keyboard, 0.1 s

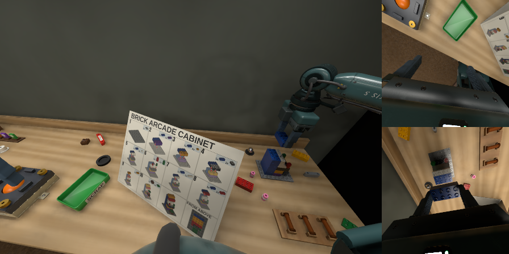R 332 305 349, 1 100 1, -15 1 -99, 62. L -435 253 147, 1 100 1, 99 -1 14, 110. Base. Camera 1355, 0 59 80, 100 0 0

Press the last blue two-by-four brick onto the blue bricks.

R> x10 B 1 -3 0.0
